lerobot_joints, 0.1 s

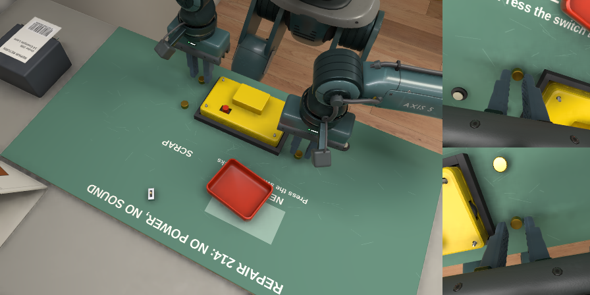R joints 109 38 -118 128 -88 69 -93, 334 -130 41, 1 0 -100, -1 -100 0, 23. L joints 76 39 -80 112 82 -94 78, 409 127 42, -1 -2 -100, 11 -99 2, 17. Torso joints 327. Base. Camera 756 134 617, -43 -22 -88, -46 89 0
{"right_j1.pos": 109.4, "right_j2.pos": 38.3, "right_j3.pos": -117.9, "right_j4.pos": 128.5, "right_j5.pos": -87.8, "right_j6.pos": 68.6, "right_j7.pos": -93.2, "right_grip.pos": 21, "left_j1.pos": 76.4, "left_j2.pos": 39.2, "left_j3.pos": -79.9, "left_j4.pos": 112.1, "left_j5.pos": 81.5, "left_j6.pos": -94.0, "left_j7.pos": 77.9, "left_grip.pos": 15, "t1.pos": 326.6, "forward.pos": 0.0, "left.pos": 0.0, "turn_left.pos": 0.0}

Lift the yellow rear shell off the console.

{"right_j1.pos": 112.5, "right_j2.pos": 39.2, "right_j3.pos": -114.8, "right_j4.pos": 128.9, "right_j5.pos": -82.8, "right_j6.pos": 71.5, "right_j7.pos": -94.0, "right_grip.pos": 57, "left_j1.pos": 74.8, "left_j2.pos": 47.4, "left_j3.pos": -74.9, "left_j4.pos": 114.3, "left_j5.pos": 86.7, "left_j6.pos": -87.8, "left_j7.pos": 51.9, "left_grip.pos": 0, "t1.pos": 326.5, "forward.pos": -0.3, "left.pos": -0.1, "turn_left.pos": 0.0}
